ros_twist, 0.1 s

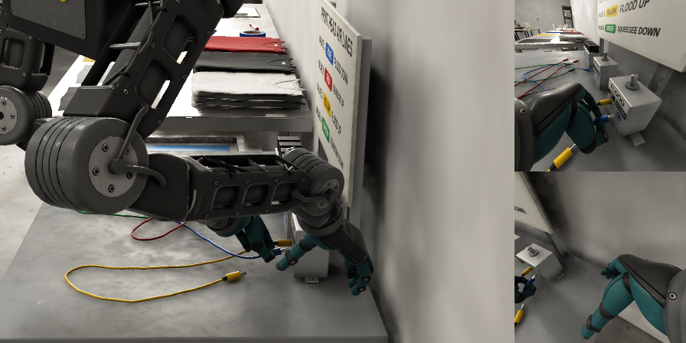R 241 -211 102, -3 53 -85, 90 -36 -26, 96, tips 15 -12 123, 21 106 124, 4 106 125, -13 107 122. L 310 -11 31, 47 -32 -82, -56 -83 0, 1, tips 18 -34 106, 19 -56 108, 6 -45 63, -10 -43 55. Base. Camera -558 -1109 666, 57 76 -32, 80 -60 2

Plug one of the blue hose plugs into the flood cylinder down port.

right_twist: {linear: {x: 0.000, y: 0.000, z: 0.000}, angular: {x: 0.00, y: 0.00, z: 0.00}}
right_gripper: {position: 0.096}
right_thumb: {thumb_x: 0.000, thumb_y: 0.000, thumb_z: 0.000}
right_index: {index_x: 0.000, index_y: 0.000, index_z: 0.000}
right_middle: {middle_x: 0.000, middle_y: 0.000, middle_z: 0.000}
right_ring: {ring_x: 0.000, ring_y: 0.000, ring_z: 0.000}
left_twist: {linear: {x: 0.008, y: -0.006, z: -0.006}, angular: {x: 0.39, y: 0.56, z: 0.11}}
left_gripper: {position: 0.000}
left_thumb: {thumb_x: 0.000, thumb_y: 0.000, thumb_z: 0.000}
left_index: {index_x: 0.000, index_y: 0.000, index_z: 0.000}
left_middle: {middle_x: 0.000, middle_y: 0.000, middle_z: 0.000}
left_ring: {ring_x: 0.000, ring_y: 0.000, ring_z: 0.000}
cmd_vel: {linear: {x: 0.000, y: 0.000}, angular: {z: 0.00}}
